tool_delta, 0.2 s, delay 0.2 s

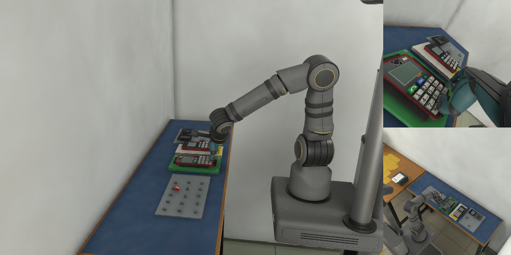R 70 513 1064, -14 99 3, 16 -1 99, 10, tips 14 23 91, 14 56 92, 5 36 62. Base. Camera 538, 0 35 94, 100 0 0

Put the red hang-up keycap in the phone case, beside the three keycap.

R500497500500500500501t500500500i500500500m500500499
